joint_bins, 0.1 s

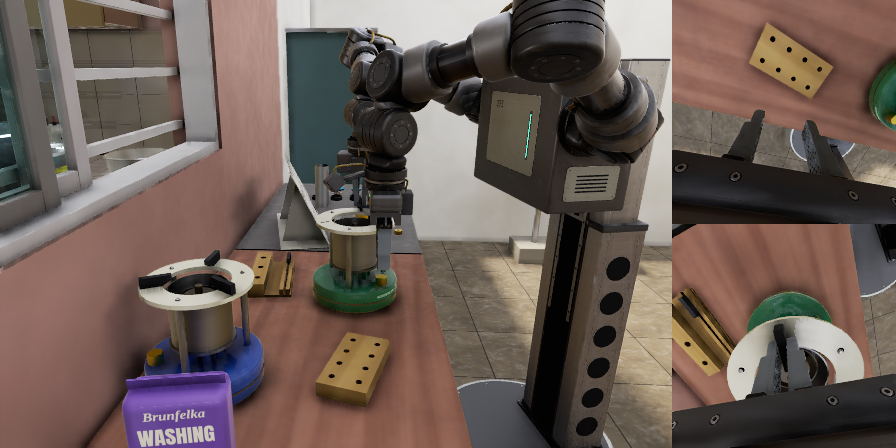R joints 114 13 -110 112 -68 17 120, 461 -92 224, 0 0 -100, -93 37 0, 9. L joints 121 38 -122 109 -71 19 -34, 503 300 236, 0 0 -100, -20 -98 0, 44. Torso joints 661. Base. Camera 697 1030 542, -15 -94 -31, -99 15 0

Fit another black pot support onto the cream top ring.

127 128 127 128 128 126 128 0 128 128 128 128 128 128 128 102 128 128 128 128
